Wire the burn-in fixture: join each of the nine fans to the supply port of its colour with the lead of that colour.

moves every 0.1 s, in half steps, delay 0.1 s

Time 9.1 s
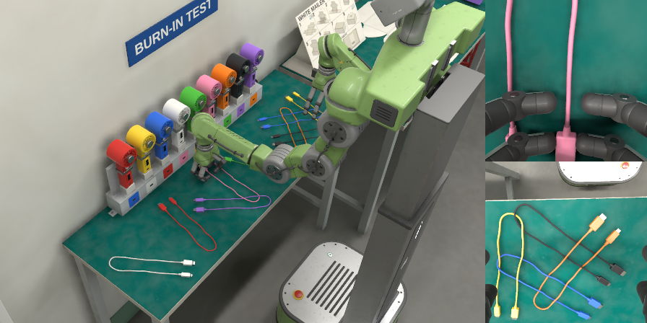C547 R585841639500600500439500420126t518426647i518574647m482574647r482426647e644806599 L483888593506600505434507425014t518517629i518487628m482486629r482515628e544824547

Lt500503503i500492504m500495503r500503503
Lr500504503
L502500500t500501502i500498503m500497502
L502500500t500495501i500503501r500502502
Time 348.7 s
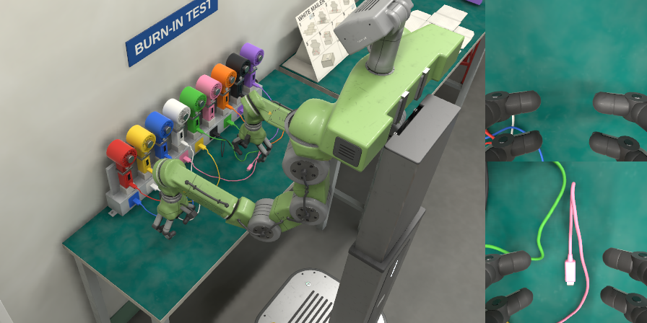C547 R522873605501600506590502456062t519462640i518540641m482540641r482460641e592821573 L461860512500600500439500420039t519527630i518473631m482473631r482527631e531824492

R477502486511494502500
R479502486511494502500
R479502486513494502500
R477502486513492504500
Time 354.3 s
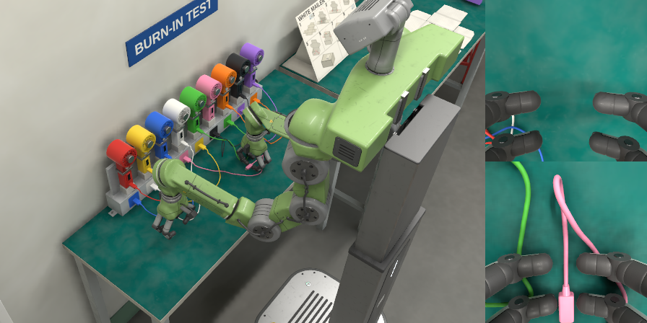C547 R524888606501600501577500436017t519483631i518516630m482516630r482485630e594825573 L461860512500600500439500420039t519527630i518473631m482473631r482527631e531824492

Rt500505497i500490495m500490496r500510496
hold
Rt500504499i500494498m500492497r500508497
Rr500509497
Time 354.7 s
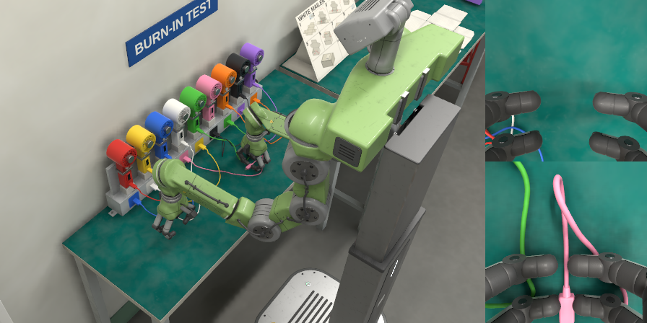C547 R524888606501600501577500436003t519488628i518507626m482512628r482488629e594825573 L461860512500600500439500420039t519527630i518473631m482473631r482527631e531824492

Rt500502500i500497500m500491497
R502504500t500502500i500497500m500490497r500510497
Rt500503500
Rt500503499i500497499m500489496r500511496
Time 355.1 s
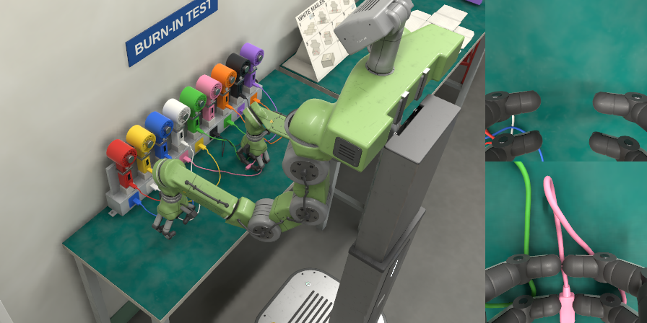C547 R524888606500600501577501436000t519489628i518505627m482512629r482488629e594825573 L461860511500600500439500420039t519527630i518473631m482473631r482527631e531824492

Rt500503499i500496499
Rm500488496
Rt500505497i500493496m500485493r500515493
R504500497t500513492i500483488m500475485r500524485
R504490497t500520485i500474478m500467473r500533473
R502466500500502498500i500474477m500466471r500534471
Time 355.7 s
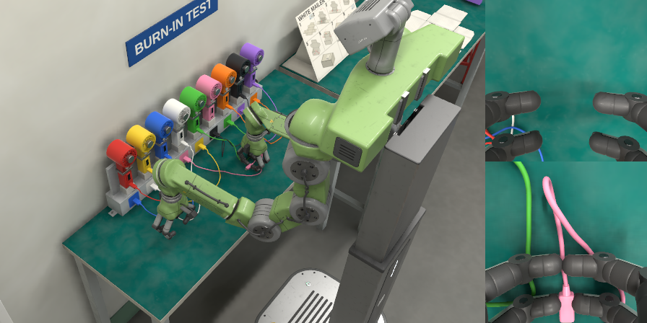C547 R524888606500600501577500436000t519491629i518505627m482512630r482488630e594825573 L461860512500600500439500420039t519527630i518473631m482473631r482527631e531824492

R500444502500510500500t499520484i500473476r500535470
R500434502497536505500
R499434504494564509500i500473477
R496442509492578510500t501519485m500465470
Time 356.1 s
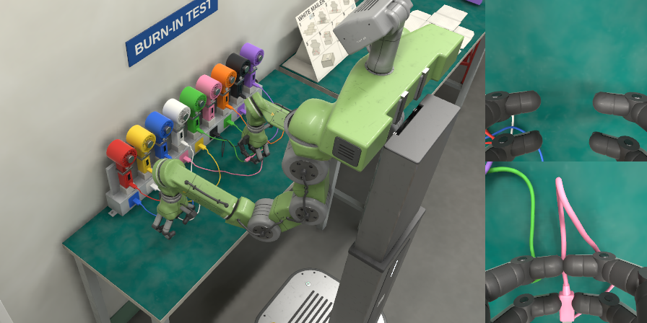C547 R524877606498600500564501423000t517492629i518505627m482512631r482488631e594824573 L461860512500600500439500420039t519527630i518473631m482473631r482527631e531824492

R492450512492580512500
R487458515494580513500
R483464520496580513500t501519483i500473475
R476470525501580514500t500520483i500472475m500465469r500536469
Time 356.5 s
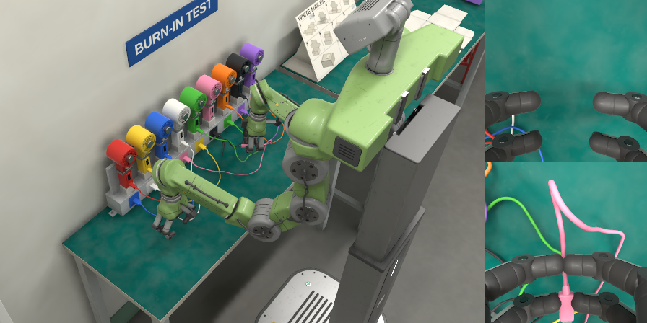C547 R521866609487599500503500400000t519492629i518505628m482511631r482488631e594824574 L461860512500600500439500420039t519527630i518473631m482473631r482527631e531824492

R471478528503580514500
R463486532505580513500
R454494537505576513500r500536468
R442500546504550509500i500472474
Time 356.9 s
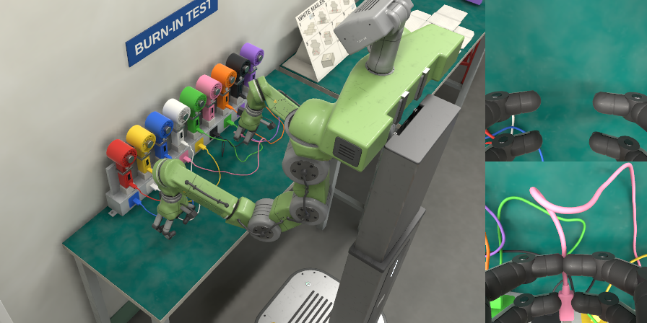C547 R514863616481598510453500412000t518493630i518505629m482512631r482488632e592825575 L461860512500600500439500420039t519527630i518473631m482473631r482527631e531824492

R434504550503522504500m500464468
R449504541i500471474r500537468
R470502524500502502500
R490500510
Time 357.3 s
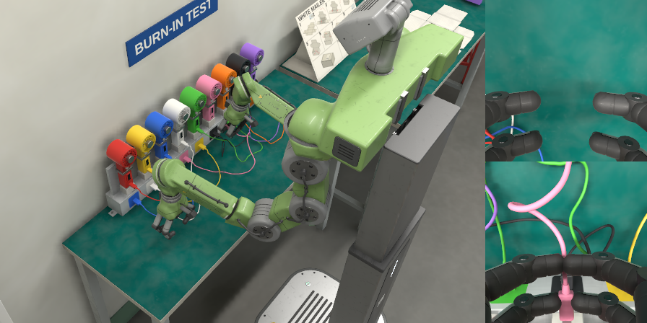C547 R501864625481597515439500421000t518493630i518505629m482511632r482488632e580822581 L461860512500600500439500420039t519527630i518473631m482473631r482527631e531824492

Rt500520482
Rr500537466
R502498500i500471473
Rt500521482m500463467
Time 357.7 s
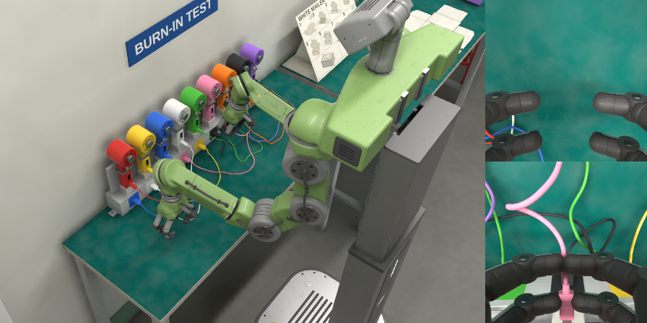C547 R501864626480597515439500421000t519493630i518505629m482512632r482488632e580822582 L461860511500600500439500420039t519527630i518473631m482473631r482527631e531824492

R495500505
R482498514
R472494522500498500500
R470494524
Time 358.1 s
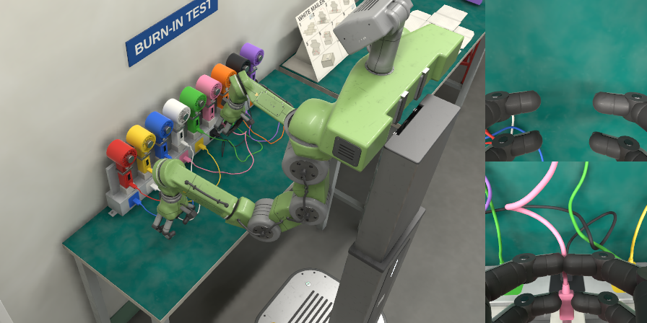C547 R498863628481597515439500420000t519493630i518505629m482511632r482488632e576820584 L461860512500600500439500420039t519527630i518473631m482473631r482527631e531824492

R475498519
R482498514
R489498508
R495498505
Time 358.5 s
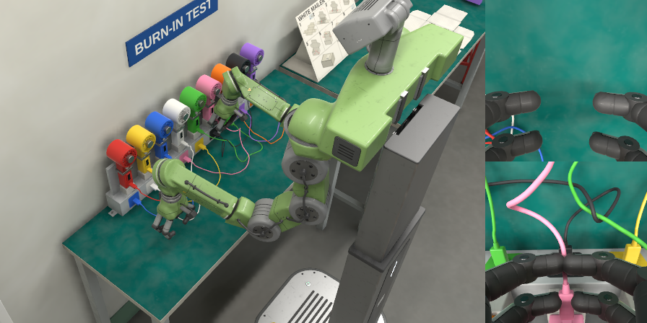C547 R493863632481597514440500420000t519493630i518505629m482511632r482488632e572817587 L461860512500600500439500420039t519527630i518473631m482473631r482527631e531824492

R499494504
R498492502
R498490502
R497488505m500463466
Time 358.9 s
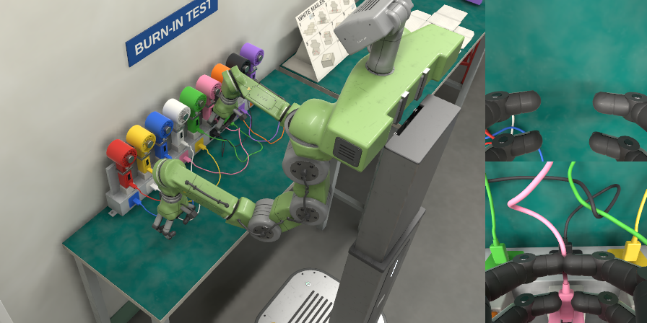C547 R493863632481597514440500420000t519493630i518505629m482511632r482488632e572817587 L461860511500600500439500420039t519527630i518473631m482473631r482527631e531824492

R495488505
R493488507
R491490508
R488490511
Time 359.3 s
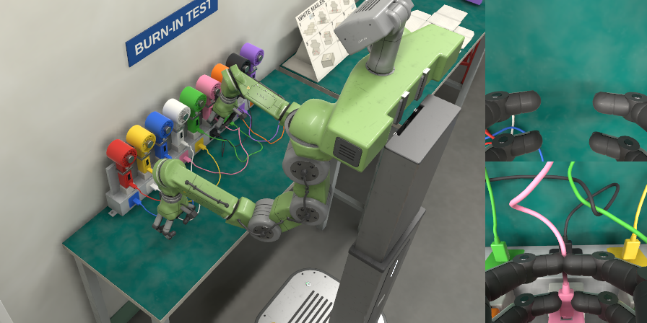C547 R493862632481597514440500420000t519493630i518505629m482511632r482488632e571816587 L461860511500600500439500420039t519527630i518473631m482473631r482527631e531824492

R486490513
R484490513502500502500
R483490516
R484494513
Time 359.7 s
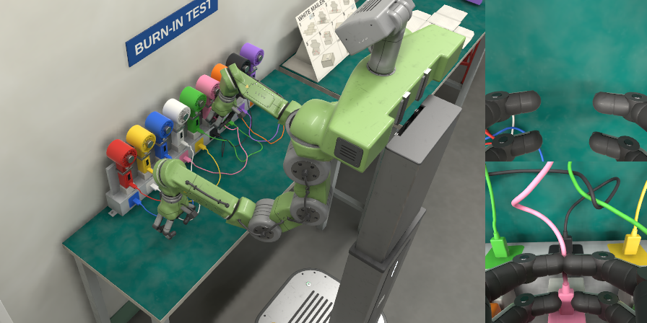C547 R491861633481597514439500420000t519493630i518505629m482511632r482488632e570815588 L461860511500600500439500420039t519527630i518473631m482473631r482527631e531824492

R483496516
R479496518
R477496519
hold
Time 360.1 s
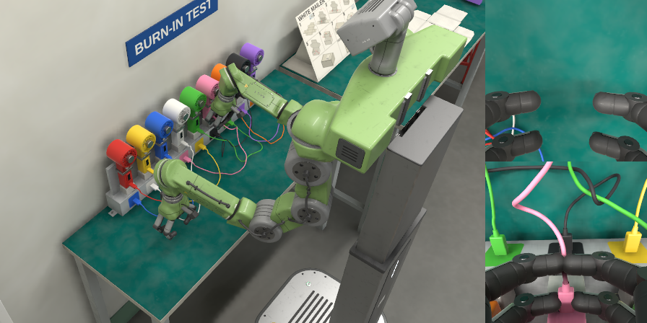C547 R491862634481597514439500421000t519493630i518505629m482511632r482488632e568815589 L462860511500600501439500421039t519527630i518473631m482473631r482527631e531824492

hold
R486494513t500520483i500471474m500464468r500536468
R491494508t500511490i500482485m500475480r500526480
R497494505t500493498i500505498m500498494r500503494
R500492500t500482501i500521501m500514498r500486498
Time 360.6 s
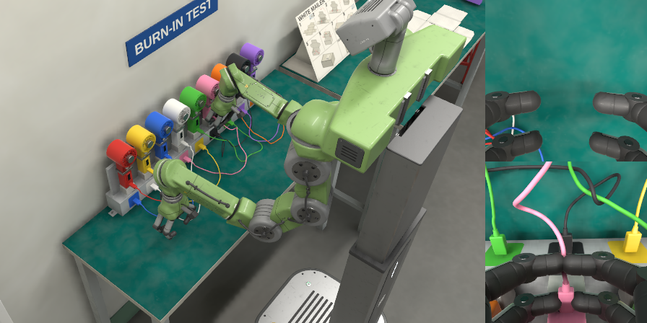C547 R491861634481597515439500420000t519493630i518505629m482511632r482488632e569815588 L462860511500600500439500420039t519527630i518473631m482473631r482527631e531824492

Rt499479503i500525502m500517499r500483499
R502490498t499485503m500517500r500482500
Rt500495501i500508501m500508500r500493500
R504488499m500501500r500499500
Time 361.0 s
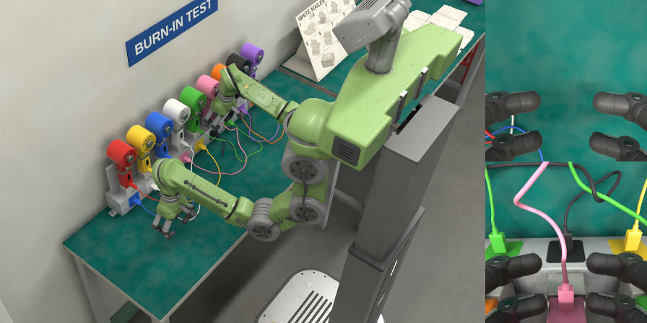C547 R491861634480597515440500420039t518472632i518527630m482527630r482472630e570816588 L461860512500600500439500420039t519527630i518473631m482473631r482527631e531824492

R506482497t500501499
R511476494i500499500
R527466480
R546460466
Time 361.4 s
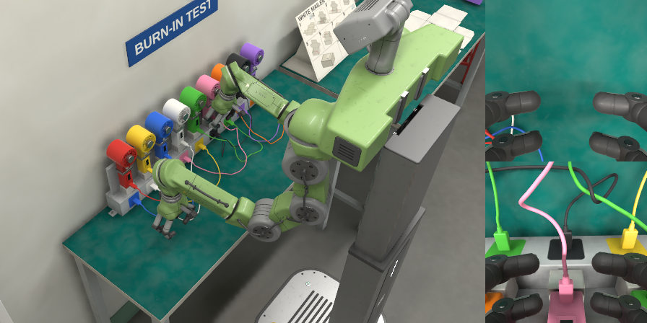C547 R492857633480597515440500420039t518473631i518527631m482527630r482472630e571816587 L461860512500600500439500420039t519527630i518473631m482473631r482527631e531824492

R575466445
R598474426
R612484417
R611490419
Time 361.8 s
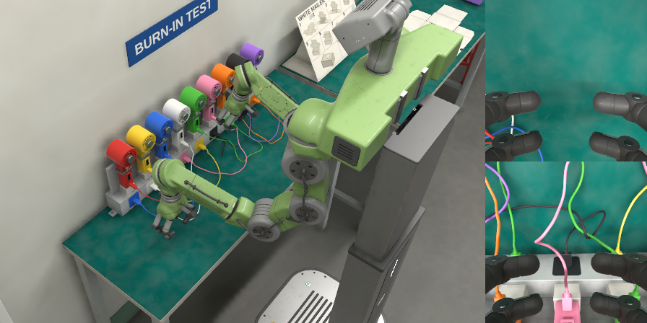C547 R508851620480597515440500420038t518473631i518527631m482527630r482473630e587822577 L461860512500600500439500420039t519527630i518473631m482473631r482527631e531824492

R593496433
R569500448
R537502470
R515502491
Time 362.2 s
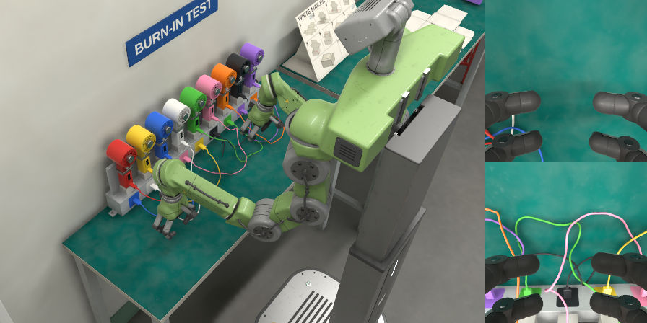C547 R525849608480597515440500420038t518473631i518527631m482527630r482473630e600824570 L461860511500600500439500420039t519527630i518473631m482473631r482527631e531824492

hold
hold
hold
hold
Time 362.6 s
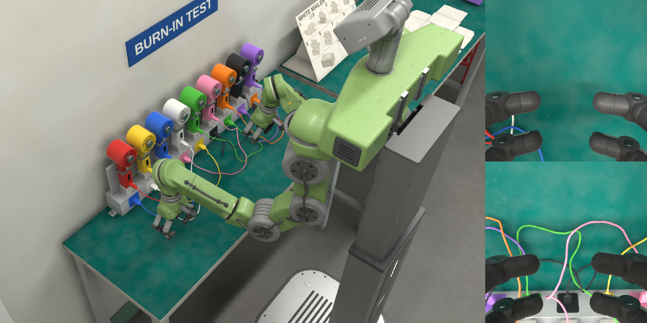C547 R526850607481597515440500420038t518473631i518527631m482527630r482473630e601824570 L461860512500600500439500420039t519527630i518473631m482473631r482527631e531824492

hold
R504500497
hold
hold
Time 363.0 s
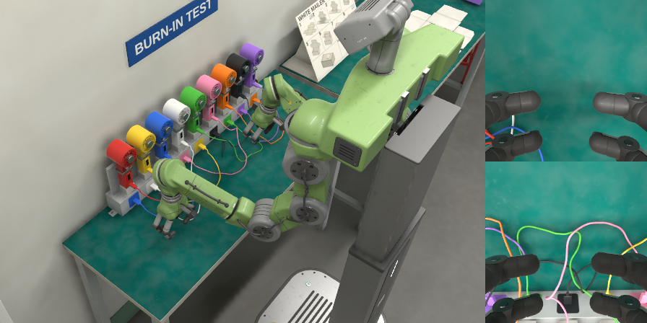C547 R526850606481597515440500420038t518473631i518527631m482527630r482473630e601824570 L461860512500600500439500420039t519527630i518473631m482473631r482527631e531824492

hold
hold
hold
hold
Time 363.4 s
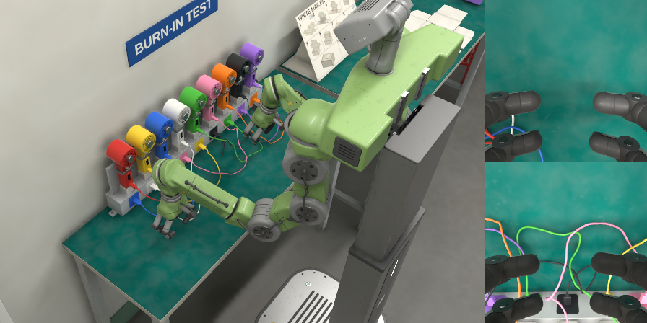C547 R526850606481597515440500420038t518473631i518527631m482527630r482473630e601824570 L461860512500600500439500420039t519527630i518473631m482473631r482527631e531824492

hold
hold
hold
hold
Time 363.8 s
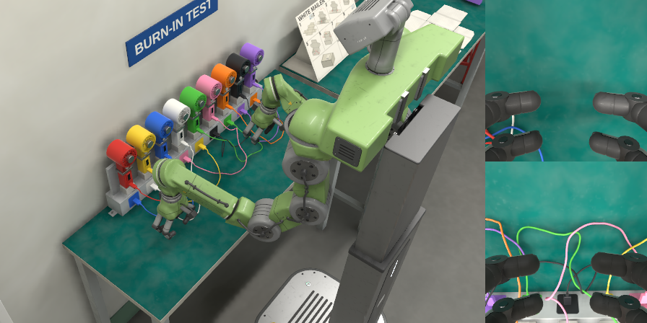C547 R526850606481597515440500420038t518473631i518527631m482527630r482473630e601824570 L461860512500600500439500420039t519527630i518473631m482473631r482527631e531824492

done
